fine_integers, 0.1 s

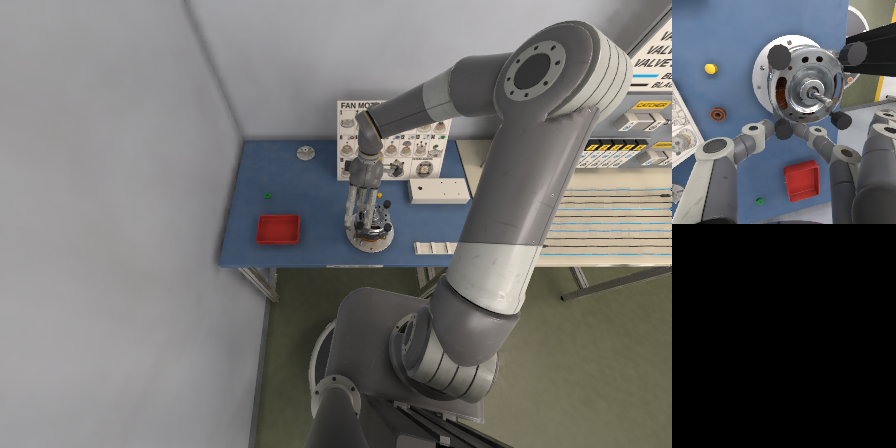R 491 189 140, -17 0 -99, -98 -4 17, 23, tips 0 -25 176, 30 119 162, 0 21 178, -30 124 157. Base. Camera 3 171 873, 46 10 -88, 21 -98 0
49125,18946,13959,21708,-20941,-1839,2300,0,-2488,17570,3034,11874,16216,0,2142,17783,-3034,12438,15724,0,0,0

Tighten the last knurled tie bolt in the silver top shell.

49133,18957,13946,21619,-21038,-1847,725,0,-2188,17470,3034,12174,15916,0,1542,17583,-3034,12038,16024,-1,7,1
